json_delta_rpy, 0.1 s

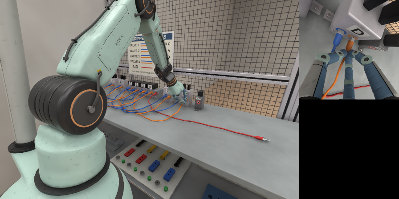R 618 12 57, 50 -29 -81, -10 -96 28, 0, tips 0 -14 147, 6 1 149, -4 1 148. Base. Camera -148 -323 366, 74 58 -34, 61 -79 -2

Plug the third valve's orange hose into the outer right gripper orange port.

{"arm": {"grip": 0.30}}
